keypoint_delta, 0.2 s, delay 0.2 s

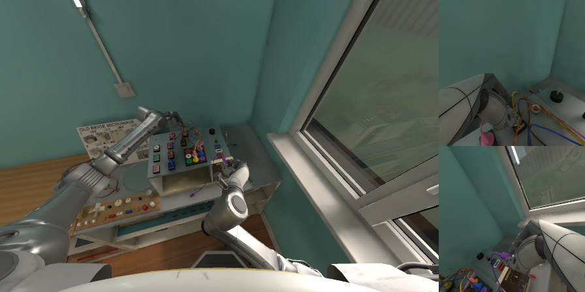R 31 496 341, -43 50 75, 87 0 50, 1, tips 16 38 135, 17 62 135, 7 48 69, -11 46 61. L -215 576 650, 48 88 2, 0 2 -100, 5, tips 16 -34 134, 17 -64 135, 7 -47 80, -11 -43 71. Base. Head 0 49. Camera 1636, 0 75 66, 100 0 0

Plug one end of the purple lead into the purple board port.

R500500500504500502496500498t499509497i501492498m500500499r500500499 L500500500500500505500500495t501495500i500506500m500500499r500500499 B500500500 E499500
